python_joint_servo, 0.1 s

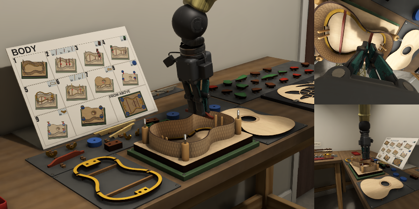R joints 142 5 21 126 -49 -32 70, 570 -120 996, -2 -13 -99, -19 -97 13, 6. Torso joints 711. Base. Camera -67 938 1437, 56 -76 -33, -81 -58 -4
arm.servo_j([2.481, 0.095, 0.361, 2.194, -0.854, -0.562, 1.218])
arm.gripper.move(0.006)
torso.move(0.711)
base.move(0.000, 0.000, 0.000)

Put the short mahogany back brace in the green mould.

arm.servo_j([2.468, 0.075, 0.341, 2.198, -0.847, -0.541, 1.249])
arm.gripper.move(0.000)
